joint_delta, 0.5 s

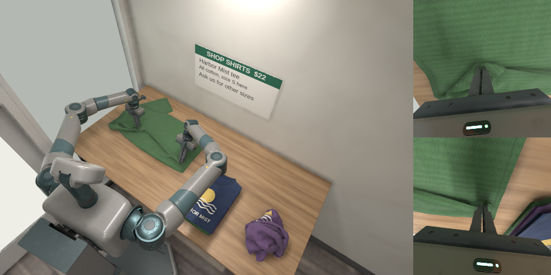R joints 84 17 -99 70 -70 90 -118, 605 -63 29, -42 7 -91, -17 -98 0, 5. L joints 87 37 -100 63 -86 82 -160, 731 353 35, -7 1 -100, -11 -99 0, 4. Torso joints 716. Base. Camera -117 -518 1319, 58 24 -78, 42 -91 4

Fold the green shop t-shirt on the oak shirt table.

R504521491579502474551501 L504546497590490495544496 B526496500
